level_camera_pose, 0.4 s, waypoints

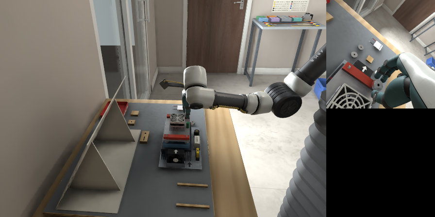R 85 513 810, 0 100 0, 4 0 100, 23, tips 15 28 125, 24 66 126, 6 66 125, -10 41 66, -21 40 59. Base. Camera 1466, -1 52 85, 100 2 0
R521628452500600500504500600023t500500500i500500500m500500500r500500500l500500500 B500500500

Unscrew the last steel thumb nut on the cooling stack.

R521628452501600500501500600002t500502500i500494500m500494500l500499501
